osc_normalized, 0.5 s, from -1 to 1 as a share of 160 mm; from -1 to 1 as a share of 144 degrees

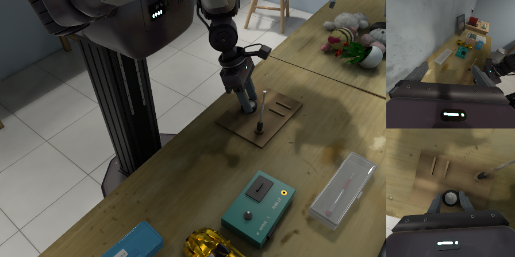R 342 67 34, 38 10 -92, 26 -97 0, 43. L 502 251 270, 28 -88 -39, -94 -33 7, 110. Base. Camera 633 -543 619, -44 54 -72, 80 59 -5

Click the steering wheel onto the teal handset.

[-0.001, -0.012, 0.064, 0.000, 0.000, 0.000, 0.40, 0.000, 0.000, 0.000, 0.000, 0.000, 0.000, -1.00, 0.000, 0.000, 0.000]
